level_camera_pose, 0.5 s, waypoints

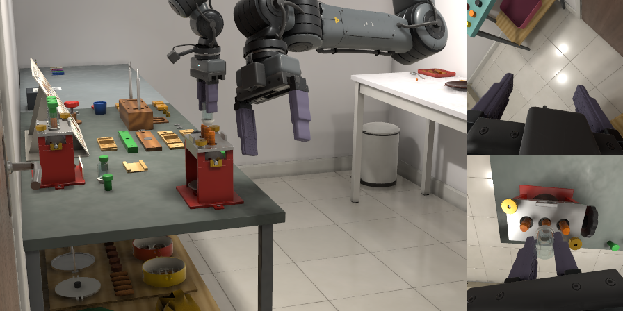R -66 355 1728, 0 100 0, -52 0 85, 27. L 61 264 1030, 9 88 -46, -72 37 58, 94. Base. Camera 593, 0 27 96, 100 0 0
R483589682500600500448500585027 L515566508509588454428537558094 B500500500

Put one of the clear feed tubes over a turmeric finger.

R483591682500600500448500585022
